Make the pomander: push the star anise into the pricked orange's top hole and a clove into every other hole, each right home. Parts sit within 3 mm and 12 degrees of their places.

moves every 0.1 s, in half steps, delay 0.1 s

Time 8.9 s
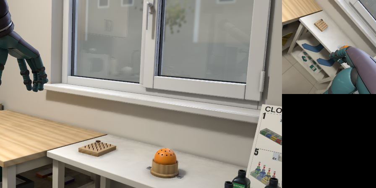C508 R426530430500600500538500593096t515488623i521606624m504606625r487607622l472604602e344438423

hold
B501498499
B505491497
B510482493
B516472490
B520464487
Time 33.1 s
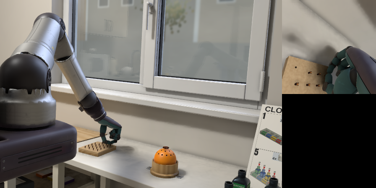C508 R475605573510599486581500559000t518538606i519553608m506544565r490541558l478541553e425489505

R504462489505516498500
R511456481507524498500
R522452463510532497500e487468483
R531452450512538496500e486466480
R538454437513544494500
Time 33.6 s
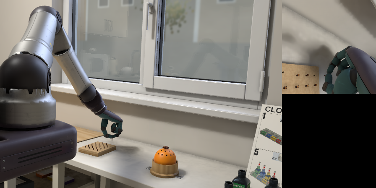C508 R477596569510599489589496546000t518538606i519553608m506545564r490542558l478541552e423484503

R542460432513546494500
R543466429513546494500
R543470429515544495500
R546474427515544495500
R544476427514546497500
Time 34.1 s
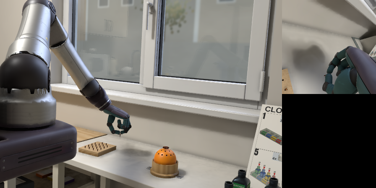C508 R486589555511599496598490514000t518538606i519553608m506545564r490542558l478541552e419478499

R547478426512546496500
R547478426512546496500
R547480426513544494500
R546480427515544495500
R544482427515546495500
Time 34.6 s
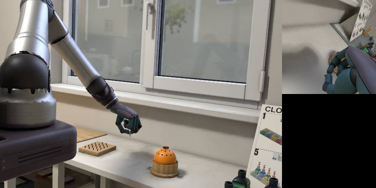C508 R496584540514599502597487480000t518538606i519553608m506545564r490542558l478541552e417475497

R546482427515546495500
R548484428512546496500
R548486428512544496500e526492499
R550488429512546496500
R550490429515546495500
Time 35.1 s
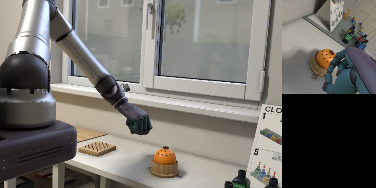C508 R506581526519598507584487448000t518538606i519553608m506545564r490542558l478541552e420473496

R552494430515546495500
R553500432515544495500
R551512442512540496500
R546522457510536497500
R534526476508530496500
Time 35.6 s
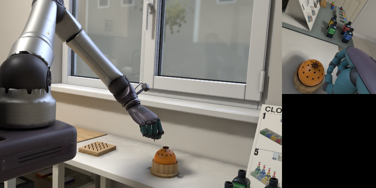C508 R517581512525596510562492422000t518538606i519553608m506545564r490542558l478541552e426474497

R523526489507522498500
R512518496
hold
hold
hold
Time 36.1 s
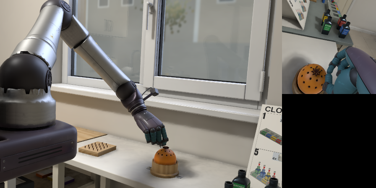C508 R521586510527596510552494415000t518538606i519553608m506545564r490542558l478541552e431478501

hold
R503502499
R503508499
R504510500
R504510500
R504508500501500498500
R504508500503500497500
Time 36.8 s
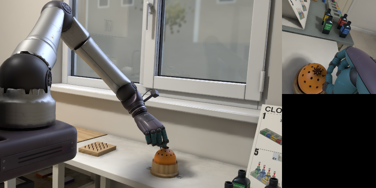C508 R522587511527596510553494415000t518538606i519553608m506545564r490542558l478541552e432480502

R504508500
R504508500503500497500
R504508500503500497500
R503508499
R503506499
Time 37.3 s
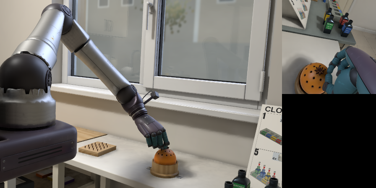C508 R523589511529595512552494415000t518538606i519553608m506545564r490542558l478541552e432482503

R503506499
R504504500
R503504499
R501500498
hold
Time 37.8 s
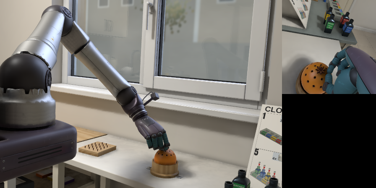C508 R523590511530595512552495415000t518538606i520553607m506545564r490542558l478541552e432483503

hold
hold
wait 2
Rt501504498i500497499
R501498498t501502499i500499499
R499496497t500499500i500501500
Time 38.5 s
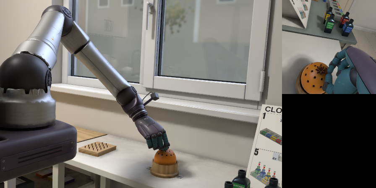C508 R523590511530595512552495415000t518538606i519553607m506545564r490542558l478541552e432483503

R498492495t500497500i500502500
R496486494t500496500i500504500
R491480495497494501500t500497500i500505500m500499503r500500502l500500502
R486476497495488502500i499504500m500499506r500500504
R475472504492478504500m500499507r500499503l501497503
